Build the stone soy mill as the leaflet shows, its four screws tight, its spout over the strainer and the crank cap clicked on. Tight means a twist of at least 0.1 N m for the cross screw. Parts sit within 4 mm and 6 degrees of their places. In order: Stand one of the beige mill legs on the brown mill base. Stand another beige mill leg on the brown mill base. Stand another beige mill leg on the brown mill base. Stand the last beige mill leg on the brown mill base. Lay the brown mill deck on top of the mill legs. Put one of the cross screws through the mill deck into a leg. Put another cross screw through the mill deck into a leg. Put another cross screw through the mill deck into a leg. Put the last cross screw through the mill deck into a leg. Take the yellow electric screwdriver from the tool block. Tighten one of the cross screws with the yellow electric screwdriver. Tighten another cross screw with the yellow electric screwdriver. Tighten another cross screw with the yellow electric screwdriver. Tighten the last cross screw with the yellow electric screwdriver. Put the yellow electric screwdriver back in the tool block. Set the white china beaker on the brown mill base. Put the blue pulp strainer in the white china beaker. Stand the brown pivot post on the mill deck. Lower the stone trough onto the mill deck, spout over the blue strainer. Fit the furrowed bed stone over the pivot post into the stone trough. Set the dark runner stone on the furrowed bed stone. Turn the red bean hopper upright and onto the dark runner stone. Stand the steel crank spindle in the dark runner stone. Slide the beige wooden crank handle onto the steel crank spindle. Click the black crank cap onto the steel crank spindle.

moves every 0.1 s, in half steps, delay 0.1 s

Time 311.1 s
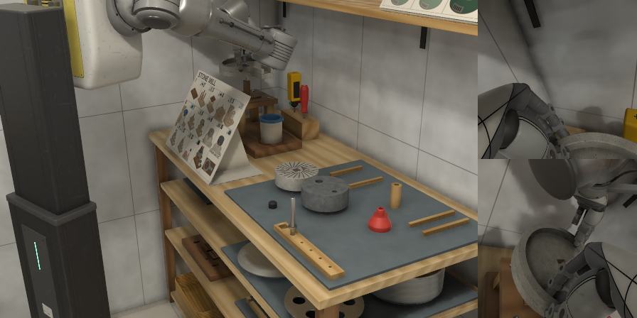C523 R502613733503600500523499597006t517538634i528560636m508561635r489546560e522577623 L515614777529595489460501408007t516462634i526439635m506440635r489453560e406540732

Rt502541478 Lt503458477
Rt502541478 Lt503458477
R499492495t502541478 Lt502458477
R500494496501500503500t502541478 L498494496501500503500t502458477
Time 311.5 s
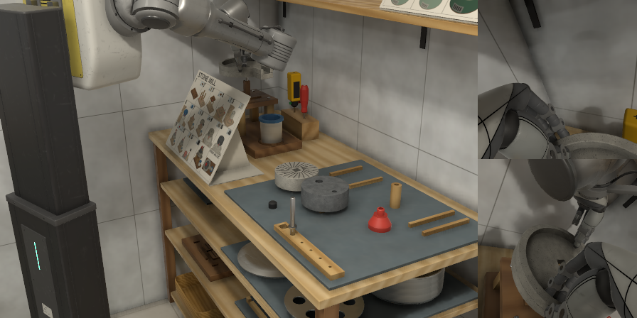C523 R502613732503600501523499597006t517538634i528560636m508561635r489546560e522577623 L515613777530595489460502408007t516462634i526439635m506440635r489453560e406540732

R500496493501500505500t502541478 L497496494501500505500t502458478
R500496493t502541478i493481491 L497496494t502458478
R498496492t503541478 L497494494501500503500t502458477
Rt503541478i494480491 Lt502458477
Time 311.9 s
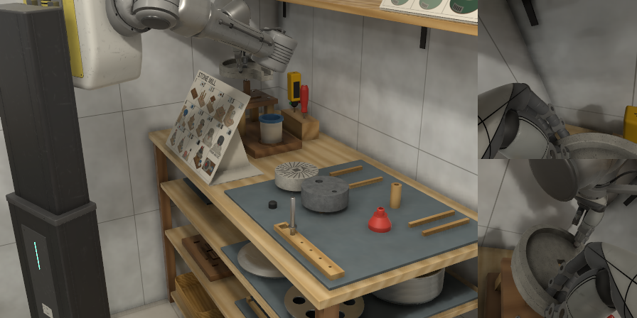C523 R502615732501600501523499597007t517538634i526560636m508561635r489546560e522578622 L515615777527596489460501408007t516462634i526439635m506440635r489453560e408540731

Rt503541478i495479490 Lt502458477
Rt503541478 Lt502458477i495523488
Rt503542477i490484493m497481489 L496490495t502458477
Rt503542477i490485493 L496490495t502458478
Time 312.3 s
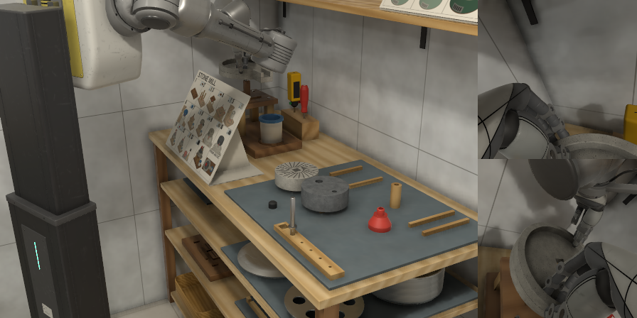C523 R502615732501600501524499597006t516538634i531559635m508561635r489546560e522578622 L515615777527596489460501408006t516463634i524440635m506441635r489453560e408540731

R497488494501496503500t503542477i491483492m497481489 L494490494500498500500t502458478
R499488495t503541478i494479490 Lt502458477i497522489
Rt504541478 L493490496501498503500t502458477
R496490495500498500500t504541478 Lt502458477
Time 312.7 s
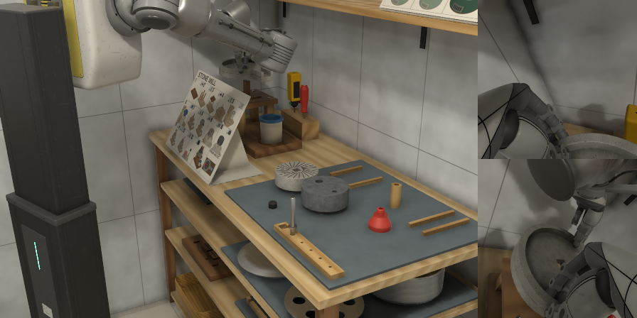C523 R502615732500600501523499597007t517538634i522560635m507561635r489546560e523578622 L515615777527596489461501408006t516463634i524440635m506440635r489453560e408540731

Rt503541478i501474487m499481489 Lt502458477
Rt503541478 Lt501458477
Rt503541478 Lt501458477
Rt502541478i497478490 Lt501458477
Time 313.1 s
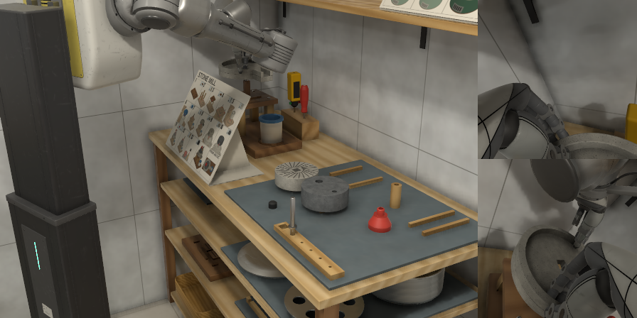C523 R502615733500600501522499598006t516538634i525560635m506561635r489546560e523578622 L515615777526596490461501408006t516463634i525440635m506441635r489453560e408540731

R497492494t502541477i496480490 L497492494t501458477
R500496493t502541477 L497496494t501458477
R500500493t502541478i497478490 L497500494498500499500t501458477
R501502494t502541478i498477489 L496500495t501458477
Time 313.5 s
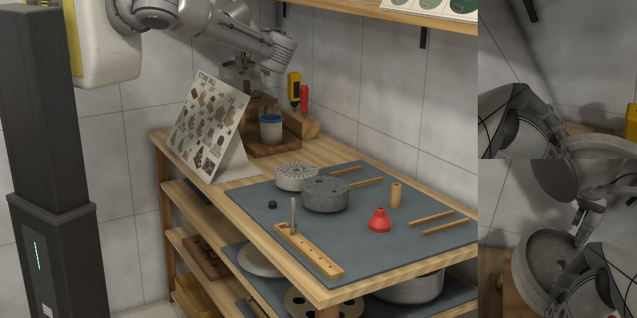C523 R502616732500600501522499598007t516538634i522560635m506561635r489546560e523578622 L515616777526596489461500408006t516463634i525440635m506440635r489453560e408541731

R499502495t502541478 L496500495t501458477
R499502495t502541478i497478490 L496500495t501458477
R497502494t502541478i495482492 L496500495t501458477
R497502494t502541478 L497500494t501458477
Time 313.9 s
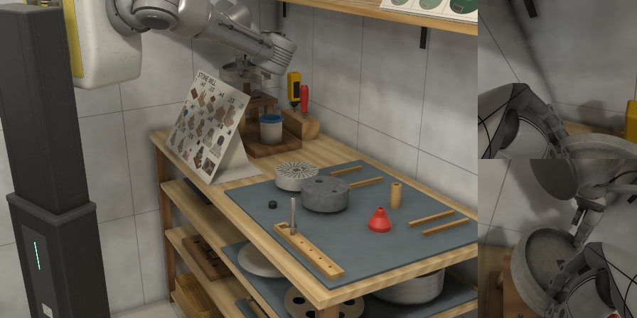C523 R502618732500600502522499598006t516538634i526560636m506561635r489546560e522579621 L515618777527596489461500408007t516463634i525440635m506441635r489453560e408542731

R497502494t501541478i495480491 L497500494t500458477
R497502494t501541478i494482492 L497500494t500458477
R499500495t501541478 L496502495t500458478i496521490
R499500495t501541477i494481491 L496502495t500458478e515506490
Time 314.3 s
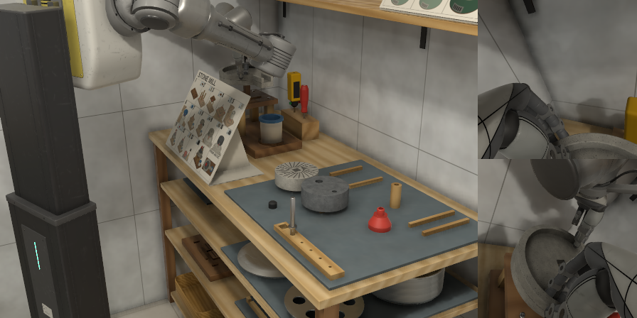C523 R502620732500600501522499598006t516538634i528560636m506561635r489546560e522581621 L515621777527596489461500408007t516463634i525440635m506441635r489453560e409544731

R499502495t501541478 L496500495t500458477
R499502495t501541478 L494500494t500458477i493520490
R496500495t502542478i491484493m499482490 L494500494t500457477
R496500495t502542477i491484493 L494502494t500457477
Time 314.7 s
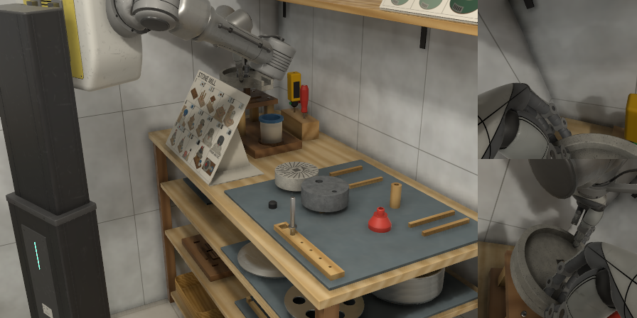C523 R502623732500600501522499597006t516537634i531559635m506561635r489546560e521582621 L515623777527596489462500408007t516464634i529441635m506441634r489453560e410545730

R499500495t502542478i492482492 L496500495t501457477
R499500495t502541477i495479490m495481489 L494502494t501457477
R499502495t502541477 L497502494t501457477i492520490
R499502495t502542477 L497502494t501457477
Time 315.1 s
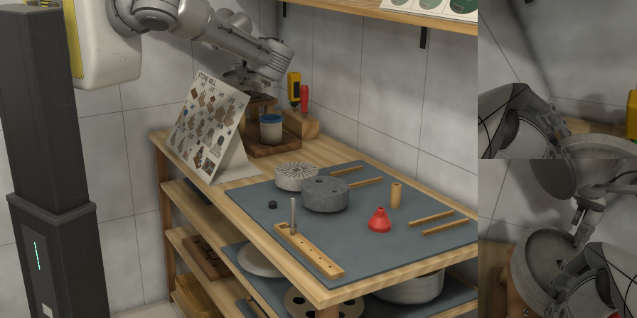C523 R502625732500600502522499598007t516538634i523560635m508561635r489546560e521583621 L515625777526596489462500408006t516463634i529441635m506441634r489453560e410547730

R499502495t502542478i499476488m498482490 L495500493t501457477m499517490
R499500495t502541478i500475488 L494500494t501457477
R497500494t501541478i499476488m498481489 L494500494t501457477i494521489
R496502495t501542478i496480491 L496500495t501457477m498516490
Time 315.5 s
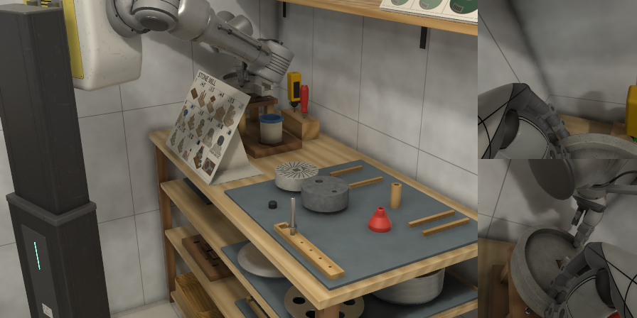C523 R502627732500600501522499598006t516538634i527559635m510561635r489546560e520585620 L515628777526596489461500408007t516463634i527440635m508441634r489453560e410549729

R496502495t502542478i494482492 L496500495t501457477m498515491
R499500495t502542477 L494502494t501457477m498516491
R499500495t502541478i495480491 L494500494t501457477i492520490
R499500495t502541478i497477489 L495500493t501457477m496514492
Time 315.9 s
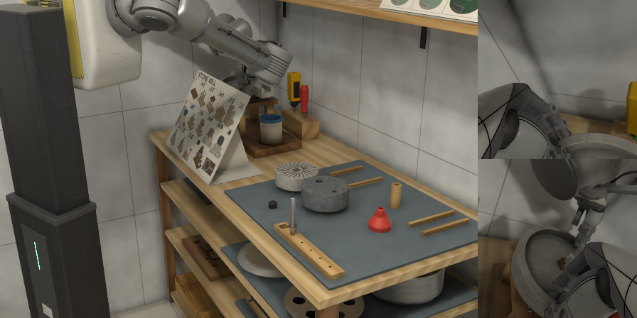C523 R502630732500600501522499598007t516538634i523560636m508561635r489546560e519586620 L515630777527596489462500408006t516464634i529441635m510441634r489453560e411551729

R499500495t501541478i496479490 L497500494t501457477
R499502495t502542477i493484492 L497500494t502457477
R499502495t502542477 L494500494t502457477
R496502495t502542477i492485493 L494500494t502457477
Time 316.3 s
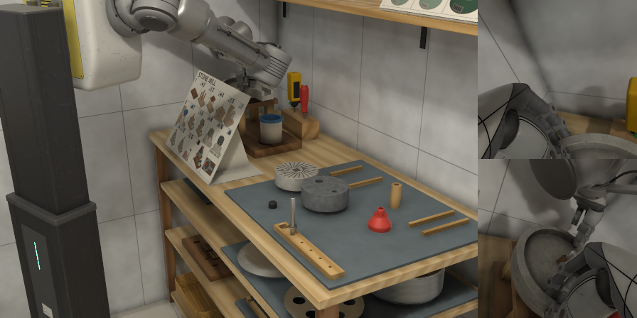C523 R502632732500600502522499597006t516538634i529560635m508561635r489546560e519587620 L515633777526596489462500408007t516463634i528441635m510441634r489453560e412553728

R499500495t502542477i493482492 L494502494t502457477
R499500495t502542478 L494502494t503457477
R499502495t502541477 L494502494t503457477
R499502495t502542477 L497500494t503457477
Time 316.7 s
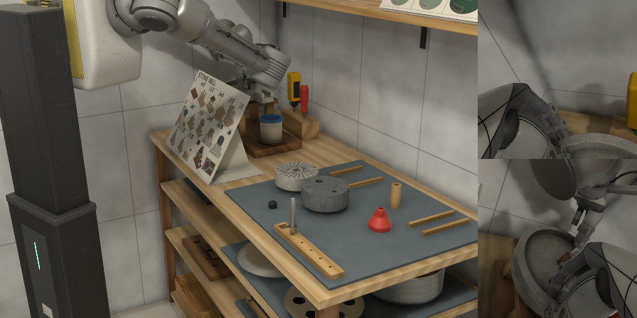C523 R502635732500600501522499598006t516538634i529560635m508561635r489546560e518588620 L515635777526596489462500408007t516463634i528441635m510441634r489453560e412554727

R499500495t502542477 L496500495t503457477
R499500495t503542477 L494500494t503457477
R498488496500500500500t503542477 L496490495500500500500t504456477m495515492
R498488496t503542477 L496488495t504457477
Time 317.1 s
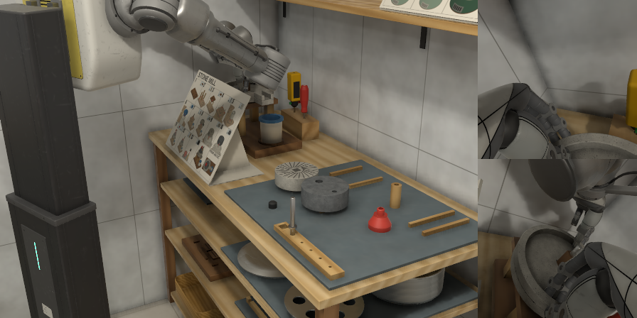C523 R502635732500600502522498597006t517538634i529560635m508561635r489546560e518589619 L515636777527596489462500408007t516463634i528441635m510441634r489453560e412556727

Rt503541478 Lt504457477m497516491
Rt503542477 Lt504457476m501518489
Rt503542477 Lt504456477m504518489
Rt503542477i492481491 Lt504456477i493521490
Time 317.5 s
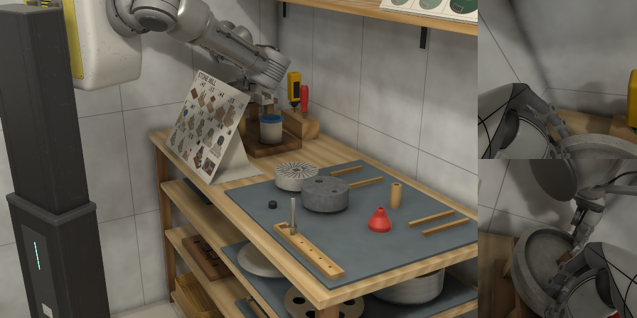C523 R502635732500600502522499597006t516538634i529560635m508561635r489546560e518589619 L515636777526596489462500408006t516463634i528441635m504441634r489453560e412556727

Rt503542477 Lt504456477m499516491
R499492495t504542477 L494492494503502499500t504457476m500517490
R499494495498500499500t503540479i497478490m497482490 L494494494t503458478i495520490m499516491
R499502495t501521493i500489496m498491496 L494502494500500500500t501478492i498510496m497508496
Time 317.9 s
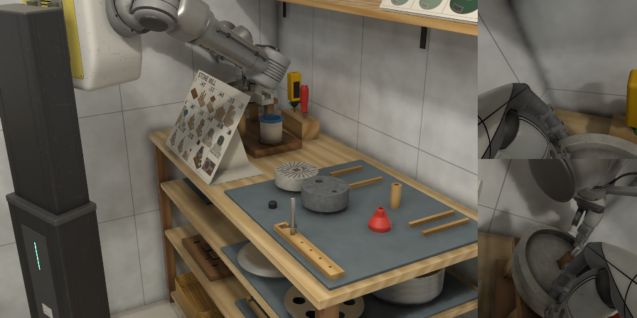C523 R502635732500600502522498598007t517538634i523560635m508561635r489546560e518589619 L515636777527596490461501408007t516463634i525440635m508441634r489453560e412556727

Rt500499500i502500500m499500500 Lt500499500i499500500m499500500
Ri502501500m498501500 Lt500501500i496499500m499499500
Ri500501500m500501500 Li499499500m500499500
Rt500500499
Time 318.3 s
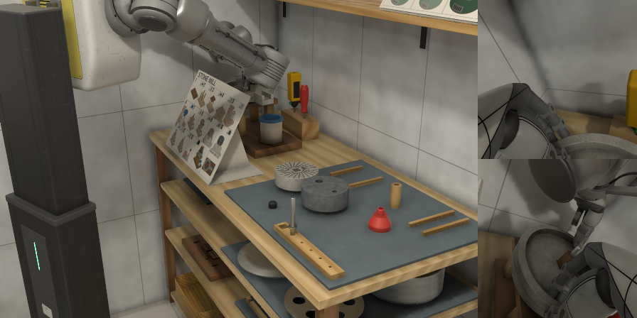C523 R502635732500600501522499598011t516536634i525562636m508563635r489546560e517589620 L515636777527596490461501408011t516466634i527438635m506439634r489453560e413556727

Rt500499500i500501500m500501500 Lt500501500i499499500m500499500
Rt499495499i500505499m500505499r500499501 Lt499504500i499495500m500495500r500501501
Rt499493500i500510499m499509499r500498505 Lt499507499i500490499m500489500r500502505
Rt499493500i501511499m499510499r500499507 Lt498510500i500489500m500489501r500503507
Rt499496501i501507501m499506501r500500507 Lt498509500i500493500r500503507
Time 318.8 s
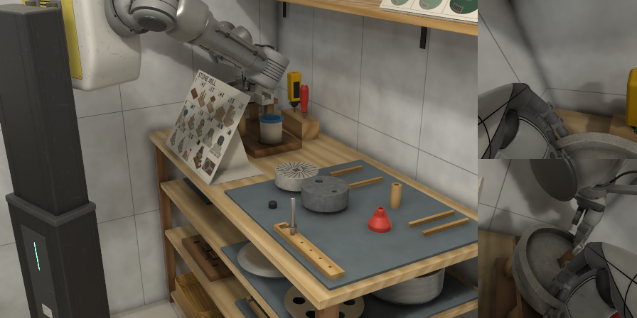C523 R502636732500600501522499598019t516532633i524567635m508568634r489545561e517589620 L515636777527596489461500408017t516467634i526433635m507434634r489454562e413557727

Ri501502501m499502501r500499506 Lt499508501r500501506
Rr500499504
Rr500499503
Rm500499500 Lr500500501
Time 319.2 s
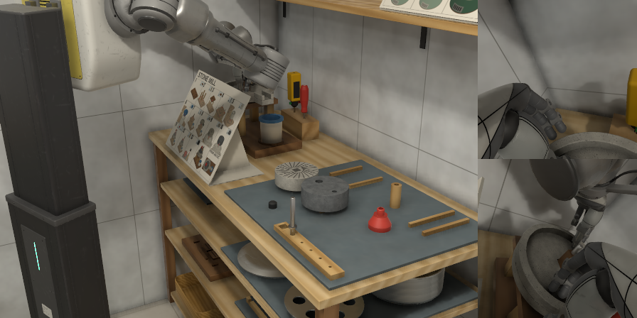C523 R502636732500600501522499598030t515528634i526574636m507574635r489544570e517589620 L515636777527596489461500408030t515473634i526427635m507427635r489456570e413556727

Lt499503501
hold
Lt500502501
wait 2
L499500495t500502501
R498486499 L499488495t500501501
R499468497 L499470495
R499456497 L498456496t500499500
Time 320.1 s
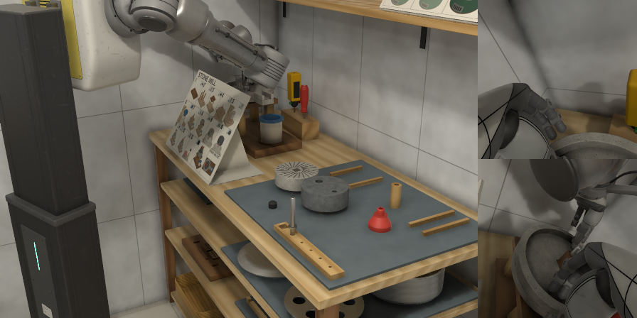C523 R502633732500600501522499598029t515528634i526573636m507573635r489544571e518588620 L515634777526596489461500408032t514474635i526427635m507427635r489456571e412555727

R498458496 L498456496t500498499
R498472496 L496468495
R499486497 Lt500498499
Lt500499500
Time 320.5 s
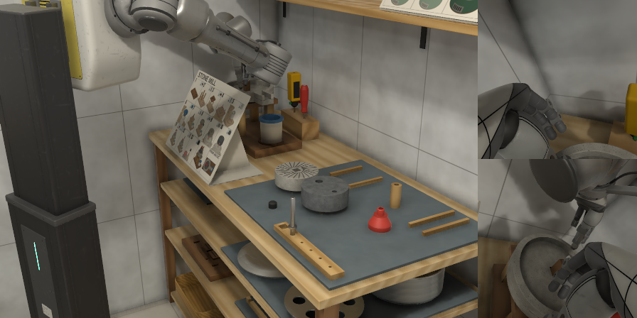C523 R502627732500600501522499598029t515528634i526573636m507573635r489544571e519585621 L515628776527596489461501408030t515472634i526427635m507427635r489456571e410551729

hold
hold
hold
hold
R497496498 L497494494
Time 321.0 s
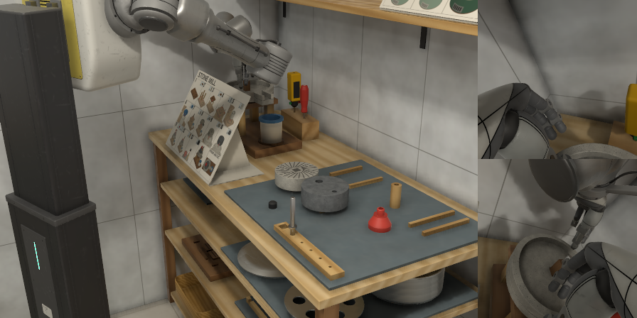C523 R502627732500600501522499598029t515528634i526573636m507573635r489544571e519585621 L515628776527596489461500408029t515472634i526427635m507427635r489456571e410551729

L498494492
hold
hold
hold
Le504516493
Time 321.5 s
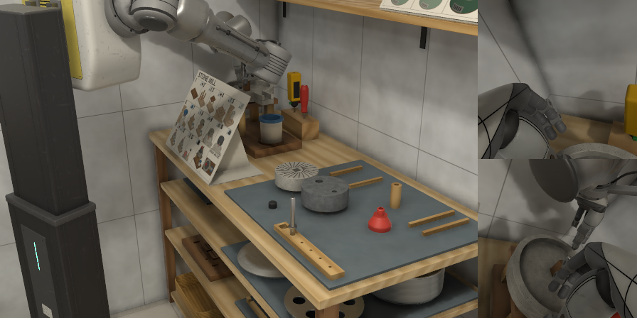C523 R502627732500600501522499598029t515528634i526573636m507573635r489544571e519585621 L515628776527596489461501408029t515472634i526427635m507427635r489456571e410551729

Le500538493
Le499560490
L498500496e497564485
Le501562482
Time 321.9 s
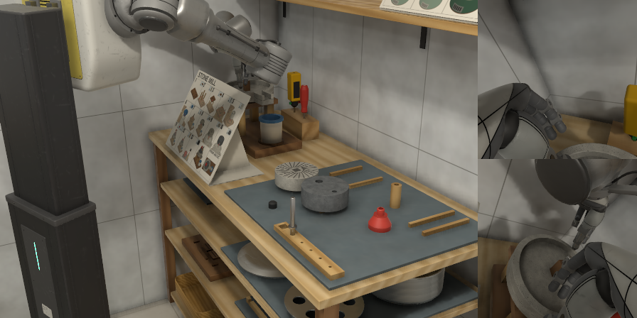C523 R502627732500600501522499598029t515528634i526573636m507573635r489544571e519585621 L515627776526596489461500408029t515472634i526427635m507427635r489456571e408560728

Le506562478
Le511560474
Le515558470
Le520554465
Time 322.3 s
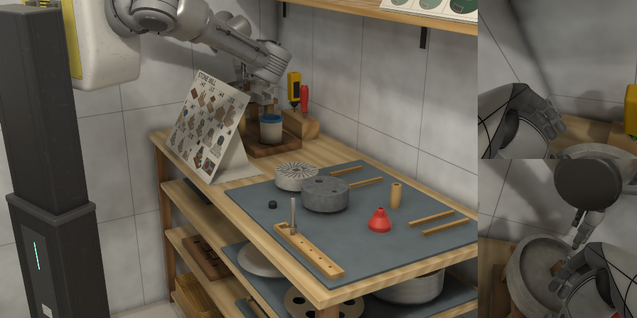C523 R502627732500600501522499598029t515528634i526573636m507573635r489544571e519585621 L515627776526596489461500408029t515472634i526427635m506427635r489456571e407572725

Le524550463
Le528546460
Le531542458
L498500496e529528466
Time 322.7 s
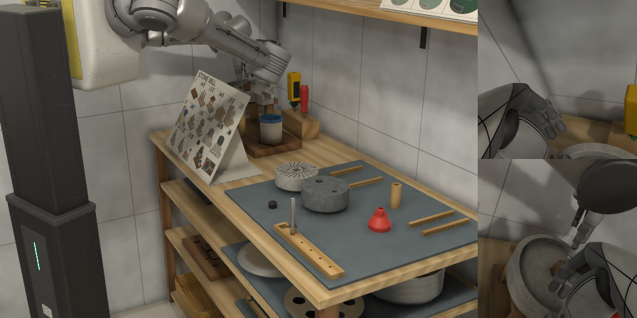C523 R501627732500600501522499598029t515528634i526573636m507573635r489544571e519585621 L515627776527596489461500408029t515472634i526427635m507427635r489456571e410582718

hold
hold
hold
Rt500499500i500502500
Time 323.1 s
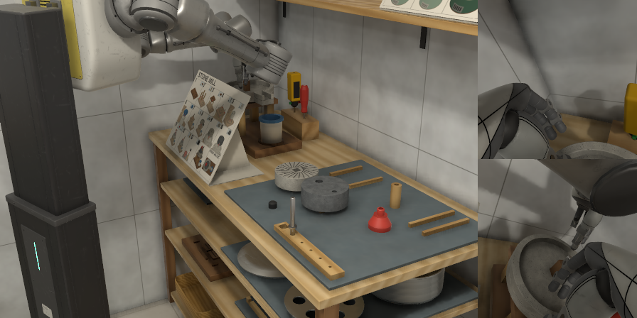C523 R502627732500600501522499598029t515528634i526573636m507573635r489544571e519585621 L514628776527596489461500408029t515472634i526427635m506427635r489456571e411584716

Rt498487502i501517500m500509501r500500504
Rt494463499i501542493m500532498r499505522
Rt492446489i500557482m500550489r497539547
Rt494451483i498548479m500557478r494584539
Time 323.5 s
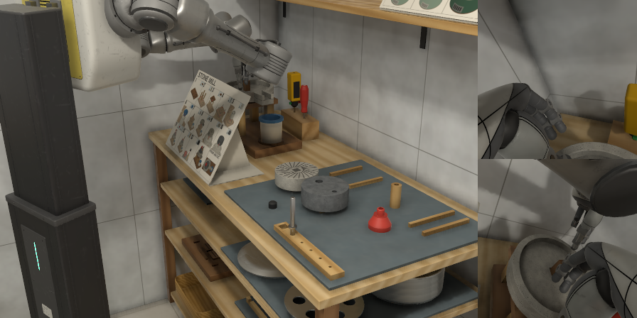C523 R502627732500600501522499598076t511505636i527602634m507593636r489545585e519585621 L515628776527596489461501408029t515472634i526427635m506427635r489456571e411584716

Rt496466480r497587517
Ri499513490r502557494
Rm499507494r505520492
Rr503511493
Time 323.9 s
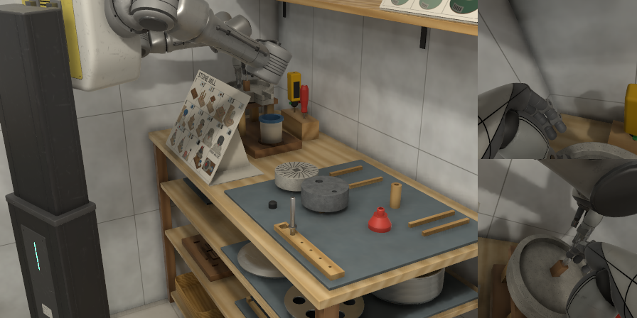C523 R502627732500600501522499598104t506462616i525641613m507640615r486634614e519585621 L515628776527596489461501408029t515472634i526427635m507427635r489456571e411584716

hold
R506498490t500503502i500497503m500497503r500500502 L493488496499500497500
R522500471501498498500t501507505i500493506m500493507r500493508 L483466493497500494500
R542496452503498499500t501509509i500490509m500490510r500489510 L466444487494500487500
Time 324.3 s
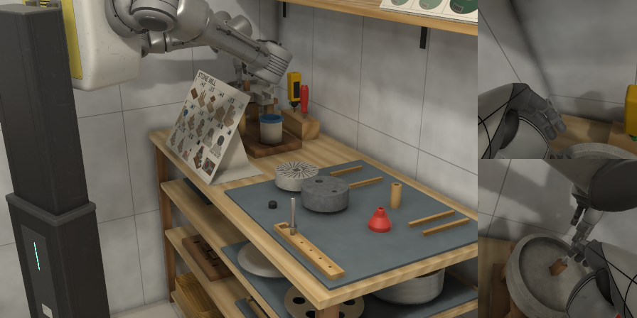C523 R504627730500600501522499598104t506464617i525640615m506640615r488638614e521586618 L513625776529595489462501408029t515472634i526427635m507427635r489456571e409585717

R561488438504498498500t501509508i500489510m500489510r500494505e545496438 L443432479490500478500
R573484429504500498500t500503504i500496504m500495504r500494504e551490428 L423428469484502472500
R576484421504500498500t500503502i500496503m500495503e550488418 L412432460480502467500
R572486417504500498500t499505502i500497501m500498500 L409442454478502466500
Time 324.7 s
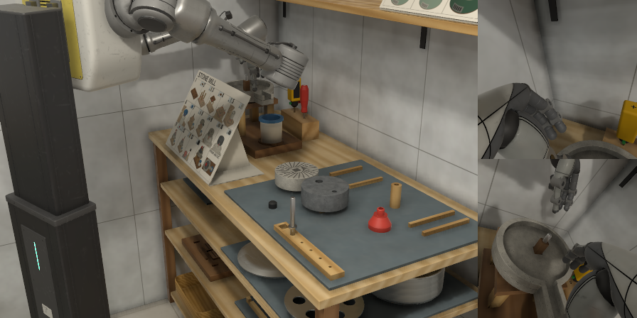C523 R518625716502600504521495598104t507471624i525631622m506630624r488630620e531585602 L500610770546587480462499408029t515472634i526427635m507426635r489456571e388593721

R567490409502500497500t500498499i500499501m500500501r500500501 L408454447475502467500
R557496401501502498500t500501500i500498502m500499501r500500501 L411464439475502467500
R549502396t499507503i500496502m500497501 L412474433474502469500
R538510395500504500500t500498499i500500501m500499501r500499500 L415482427472504468500
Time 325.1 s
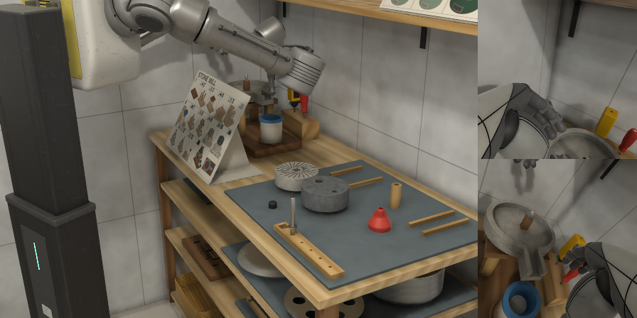C523 R529624699504600506522493597104t507474626i525629624m506629625r489629621e537584587 L484603759563572469461495408029t515472634i526427635m506426635r489456571e371601717

R530518393t500498499i500501500 L417490424471504470500
R523526393497504501500 L419498421471504470500e408546440
R518530393497506501500i500499500e502490402 L422506415470504471500e411546430
R513536394496506502500i500499500 L427512411468504472500
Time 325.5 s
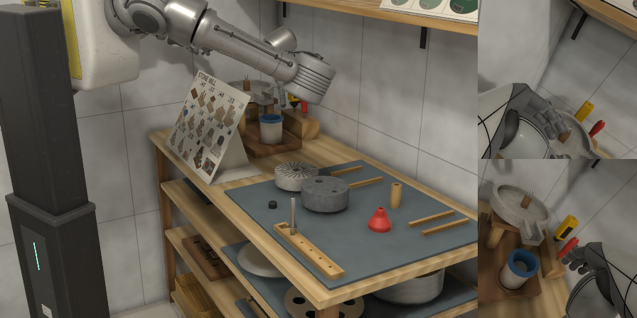C523 R536628677504600506524493597104t507474626i525629625m506628626r489629621e539584564 L468600743575550457457486411029t515472634i526427635m506426635r489456571e351612705

R508542394496506502500 L431518407468504472500
R506546397496506502500 L437524406468504472500
R504550401496506502500 L442530401467504474500
R503556403495506504500 L445534399466504475500
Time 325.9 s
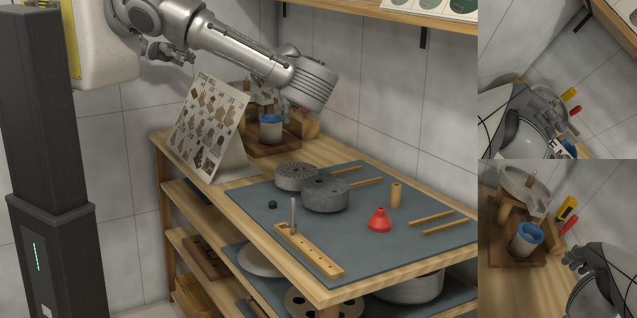C523 R538637655503600504529495596104t507474626i525628625m506628626r489629621e537582543 L454603724581523447452476416029t515472634i526427635m506426635r489456571e335622686

R503562407495506504500 L448536398466504475500
R503566416495506501500 L454540397467504476500
R501570427495506501500 L459542395466502478500
R500568444496504502500 L462546395464502479500e454494383
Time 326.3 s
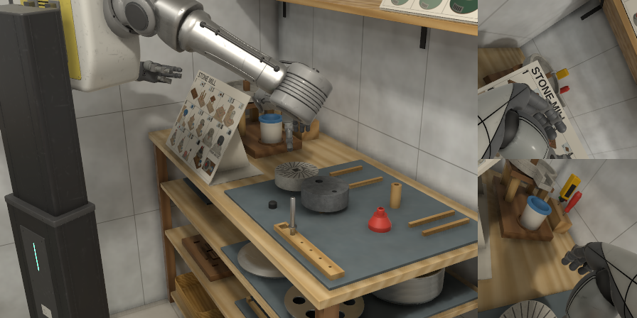C523 R538652634501600501533499594104t507474626i525628625m506628626r489629621e529583524 L443611699582493443445464425029t515472634i526427635m506426635r489456571e319626655

R501560466 L467546393464500479500
R499542486 L472546393464500482500
R498520496 L474548393464500482500
L476546394466498483500
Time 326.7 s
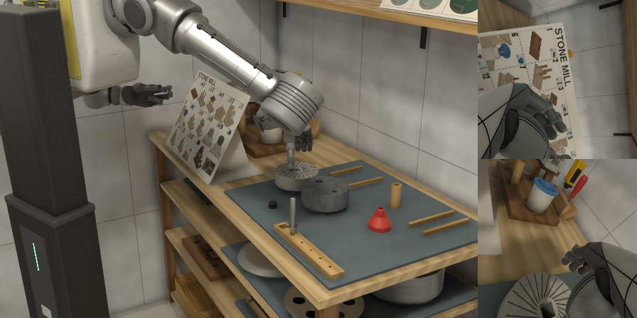C523 R539662630500600500534500594104t507474626i525628625m506628626r489629621e526586522 L438620677580468449440453435029t515472634i526427635m506426635r489456571e311622632

R497498501 L480540396470496485500e492476394
L482532408475496488500e501478403
L481520429482498492500e500478428
L483512453490500497500
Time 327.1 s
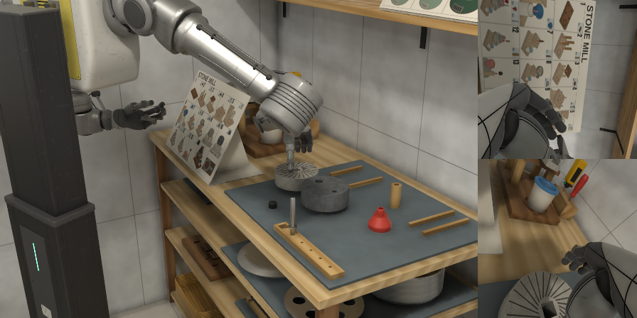C523 R539662630500600500534500594104t507474626i525628625m506628626r489629621e526586522 L434625660578453459438448442029t515472634i526427635m506426635r489456571e310618615

L490504478497502498500
R497498501
hold
hold
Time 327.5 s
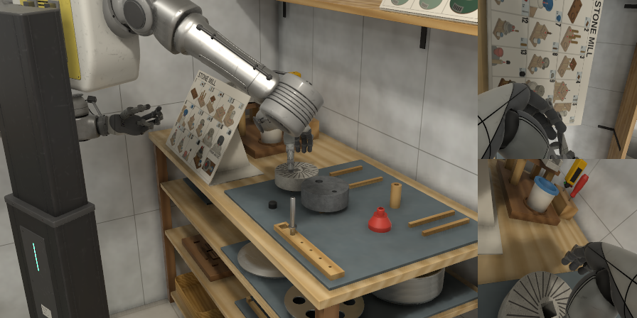C523 R539662630500600500534500594104t507474626i525628625m506628626r489629621e526586522 L433626656577451460437447443029t515472634i526427635m506426635r489456571e310616609

hold
hold
R497498501 L496502502
R496498502
hold
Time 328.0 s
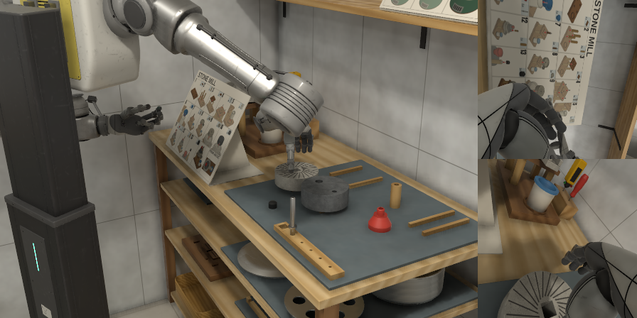C523 R539662630500600500534500594104t507474626i525628625m506628626r489629621e526586522 L433627656577451460437447443029t515472634i526427635m506426635r489456571e310616609

L497500501
hold
hold
R497510501
R497524501
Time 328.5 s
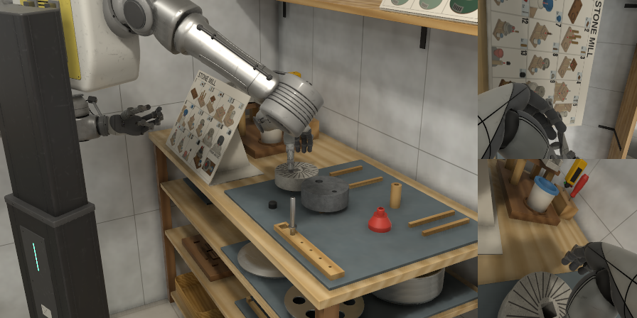C523 R539662630500600500534500594104t507474626i525628625m506628626r489629621e526587522 L433627656577451460437447443029t515472634i526427635m506426635r489456571e310616609

R497534501
R498536499
R498534499
R496528500t500501500m500498501r500499501
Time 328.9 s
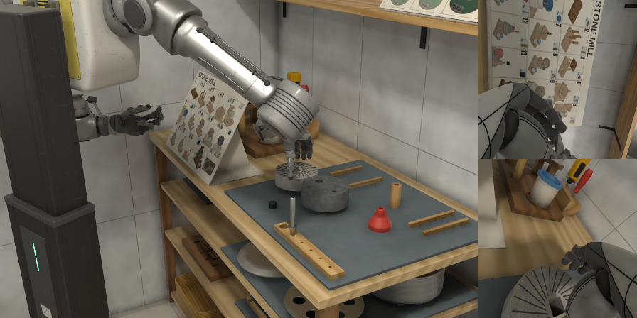C523 R539668630500600500534500594104t507474626i525628625m506628626r489629621e524591523 L433627656577451460437447443029t515472634i526427635m506426635r489456571e310616609

R496518500t501505501i500496503m500495503r500496503
Rt501505502m500495504r500495504
R498500499t501505502i500496504m500495504r500495504
Rt500499500i500496503m500495503r500495503
